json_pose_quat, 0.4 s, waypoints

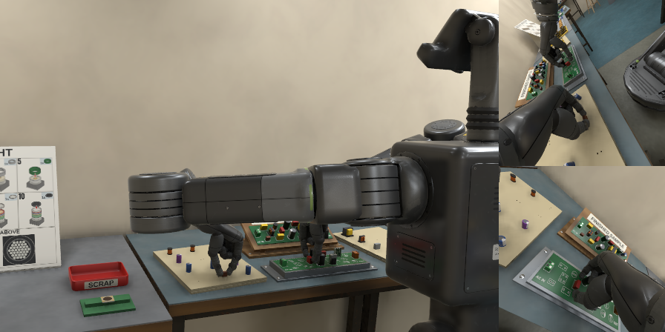R 449 78 842, -1 0 -100, 100 3 -1, 15, tips 15 26 124, 15 69 126, 6 43 73, -10 40 65, -21 39 59. L 432 308 830, -1 0 -100, -11 99 0, 0, tips 15 -35 124, 16 -57 125, 6 -44 70, -10 -40 62, -21 -40 56. Camera -658 727 1301, 90 -38 -19, -38 -92 6
{"right": {"position": [0.449, 0.078, 0.842], "rotation": [0.004, -0.697, -0.717, 0.005], "gripper": 0.015, "thumb": [0.015, 0.026, 0.124], "index": [0.015, 0.069, 0.126], "middle": [0.006, 0.043, 0.073], "ring": [-0.010, 0.040, 0.065], "little": [-0.021, 0.039, 0.059]}, "left": {"position": [0.432, 0.308, 0.830], "rotation": [0.003, 0.055, -0.998, 0.002], "gripper": 0.000, "thumb": [0.015, -0.035, 0.124], "index": [0.016, -0.057, 0.125], "middle": [0.006, -0.044, 0.070], "ring": [-0.010, -0.040, 0.062], "little": [-0.021, -0.040, 0.056]}}

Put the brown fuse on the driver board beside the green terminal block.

{"right": {"position": [0.449, 0.078, 0.874], "index": [0.015, 0.068, 0.126], "middle": [0.006, 0.044, 0.075], "ring": [-0.010, 0.040, 0.066], "little": [-0.021, 0.039, 0.060]}, "left": {"position": [0.432, 0.308, 0.856], "thumb": [0.017, -0.050, 0.119], "index": [0.018, -0.042, 0.119], "middle": [0.006, -0.044, 0.066], "ring": [-0.010, -0.041, 0.058], "little": [-0.021, -0.040, 0.053]}}
